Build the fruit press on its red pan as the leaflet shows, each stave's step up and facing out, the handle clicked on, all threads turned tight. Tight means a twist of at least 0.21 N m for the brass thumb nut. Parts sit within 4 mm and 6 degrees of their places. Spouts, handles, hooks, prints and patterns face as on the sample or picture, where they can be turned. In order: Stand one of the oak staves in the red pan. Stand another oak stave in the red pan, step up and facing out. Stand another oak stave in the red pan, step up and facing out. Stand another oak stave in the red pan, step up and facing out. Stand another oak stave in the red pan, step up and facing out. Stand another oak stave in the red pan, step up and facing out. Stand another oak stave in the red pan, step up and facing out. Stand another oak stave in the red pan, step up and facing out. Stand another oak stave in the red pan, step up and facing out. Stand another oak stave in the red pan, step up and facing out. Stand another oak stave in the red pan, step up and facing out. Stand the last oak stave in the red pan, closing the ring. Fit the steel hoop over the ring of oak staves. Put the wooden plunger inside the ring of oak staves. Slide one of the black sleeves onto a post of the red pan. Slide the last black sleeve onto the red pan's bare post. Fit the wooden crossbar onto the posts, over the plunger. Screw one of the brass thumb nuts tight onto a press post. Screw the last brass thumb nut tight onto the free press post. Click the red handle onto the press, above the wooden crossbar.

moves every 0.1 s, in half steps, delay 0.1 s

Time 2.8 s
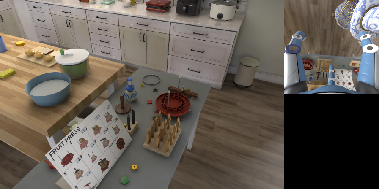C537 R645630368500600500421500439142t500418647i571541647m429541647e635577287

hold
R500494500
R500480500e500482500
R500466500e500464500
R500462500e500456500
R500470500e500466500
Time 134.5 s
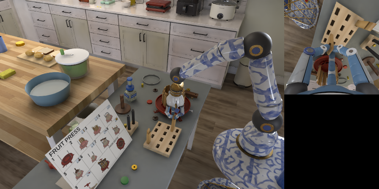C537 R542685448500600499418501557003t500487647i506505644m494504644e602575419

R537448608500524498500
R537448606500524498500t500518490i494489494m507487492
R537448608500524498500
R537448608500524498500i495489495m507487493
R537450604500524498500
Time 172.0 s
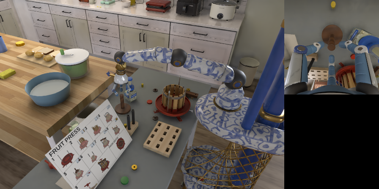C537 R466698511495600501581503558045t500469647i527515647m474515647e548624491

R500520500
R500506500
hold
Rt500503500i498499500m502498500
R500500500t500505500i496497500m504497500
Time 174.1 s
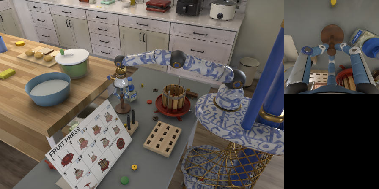C537 R466703511496600501581503558018t500483646i515509646m485509646e547626491

R504448500
R514418497
R524398497
R530384496
R536380496
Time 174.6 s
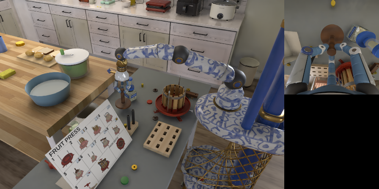C537 R469688510495600501581503558018t500483646i515509646m485509646e550617490

R552388495
R572402496
R596428500500502498500
R615456505
R625478504500502498500
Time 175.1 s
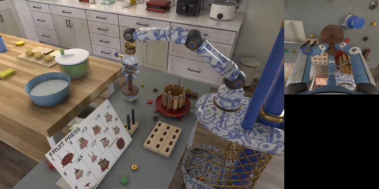C537 R484662510495600501582504557018t500483646i515509646m485509646e566594486

R627488504
R627490506502502498500
R627490508502504498500
R629490506
R627492506500502498500
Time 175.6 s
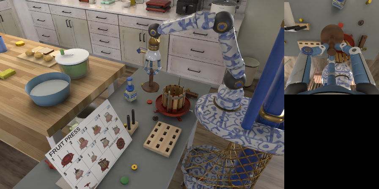C537 R517657511495600501583504555018t500483646i515509646m485509646e595574483

R623492508500502498500
R615492507
R591496506502502498500
R564502504
R534514504500502496500
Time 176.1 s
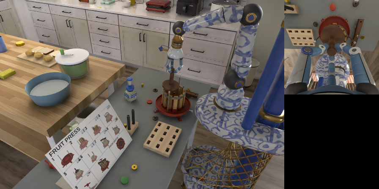C537 R547656512494600501584504554018t500483646i515509646m485509646e625569486

R514522501
R502518500
Rt500518491i478487486m523485484
R500500500
hold
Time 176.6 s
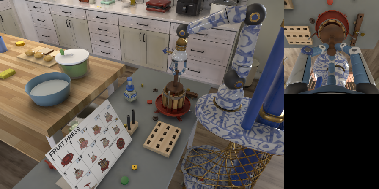C537 R552659513496600501584503553018t500483646i515509646m485509646e627569486

hold
R496516500498500498500
R494536502496500498500
R494550502
R498556500
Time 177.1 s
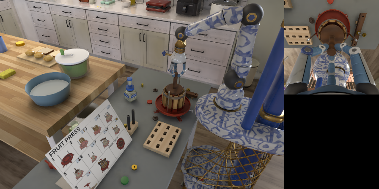C537 R551664513497600499584503553018t500483646i515509646m485508646e624569486

R502560500500500500500
R500562500
R498560500
R500556500
R502544500
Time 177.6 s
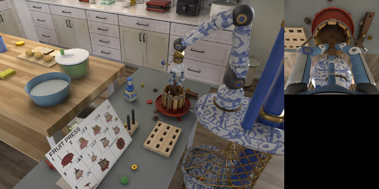C537 R551681513497600499585503553018t500483646i515509646m485508646e614569485

R500530500
R500514500
R500504500
hold
hold
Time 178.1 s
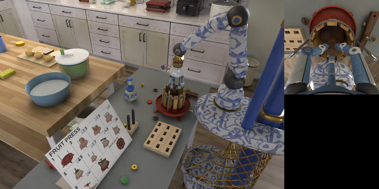C537 R551686513497600499584503553018t500483646i515509646m485508646e609570485

hold
R500502500
R502506500500500502500
R502508500
R502508500
R500510500
R500510500
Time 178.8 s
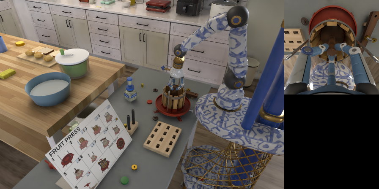C537 R552688513496600499584504553018t500483646i515509646m485508646e608571485

R502510500
R502510500
R500510500
R498510500
R500508500
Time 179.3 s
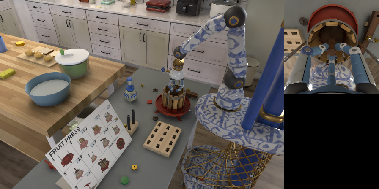C537 R552691513496600499584504554018t500483646i515509646m485508646e606571486

R500508500
R500510500
R500510500
R500508500
R500498500
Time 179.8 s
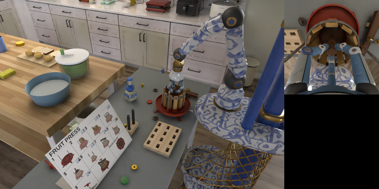C537 R551693513496600499584504553018t500483646i515509646m485508646e604572486

R500498500
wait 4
Rt500510495i488493493m514492492
Rt500501500i499499500m501499500
Rt500499500i501500500m499500500
Rt500499500i501501500m499500500
Rt500498499i501501499m499501499
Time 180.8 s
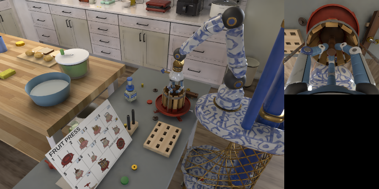C537 R552693513496600499584504553022t500481647i516509647m483509647e604572486

Rt500498500i502501500m498501500
Rt500492500i507504500m493504500
Rm493504500
Rm495503500
hold
hold
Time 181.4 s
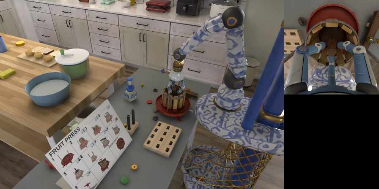C537 R552693513496600499584504553039t500472646i523514646m476513646e604572486

hold
R500476502
R498454500500498500500t500502500i498499500m502499500
R490452493500486500500t500504499i495497498m506497498
R473466486500470500500t500502500i499499500m502499500
R448482477500446500500t500505499i494496498m507496498
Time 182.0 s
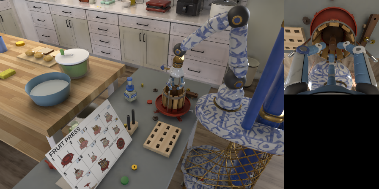C537 R550685512496600499581504559033t500475646i521512645m479512646e609570485

R432494468500424500500t500511496i487492494m513492494
R420498463500412502500t500499501i501501501m498501501
R413500459500406504500
R413500457500402504500
R413500453500400504500
